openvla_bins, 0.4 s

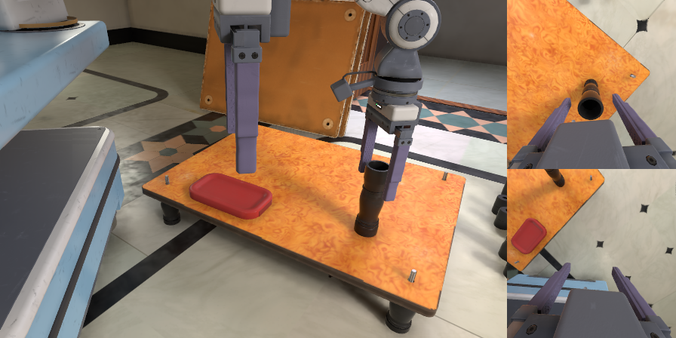R -14 -30 355, -1 87 49, 16 48 -86, 80. L 205 16 594, -1 87 49, 16 48 -86, 80. Camera 515, 1 -87 -49

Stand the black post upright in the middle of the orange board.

128 128 128 128 128 128 255 128 128 128 128 128 128 127
